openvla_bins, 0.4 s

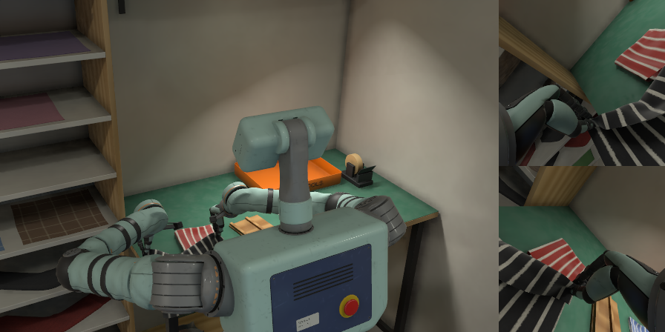R -100 198 1738, -6 86 51, -47 -47 74, 0, tips 11 27 104, 17 37 104, 4 39 104. L -302 236 1639, -6 86 51, 47 47 -74, 0, tips 12 -28 104, 17 -39 104, 3 -43 103. Base. Camera 1013, 2 -90 -44

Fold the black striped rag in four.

127 129 130 128 128 128 0 128 128 128 128 128 128 128 128 128 128 129 130 128 128 128 0 128 128 128 128 128 128 128 128 128 128 128 128
